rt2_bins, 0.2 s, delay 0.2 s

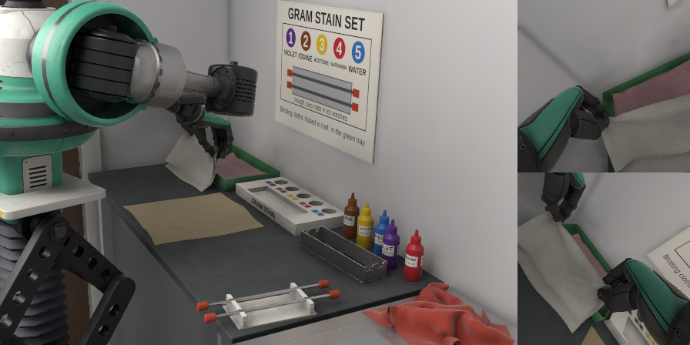R 557 109 938, 19 -3 -98, 98 9 19, 0, tips 18 48 121, 19 61 126, 4 52 123, -12 50 122, -28 53 109. L 633 283 950, 18 -7 -98, -98 10 -18, 0, tips 15 -48 121, 18 -59 126, 5 -54 124, -12 -51 122, -28 -53 109. Base. Camera -574 -1107 1422, 70 65 -31, 69 -73 1

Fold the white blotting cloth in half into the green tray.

0 139 124 125 128 128 128 255 128 128 128 128 128 128 128 128 128 128 128 128 128 128 128 139 124 125 127 127 128 255 128 128 128 128 128 128 128 128 128 128 128 128 128 128 128 128 128 128
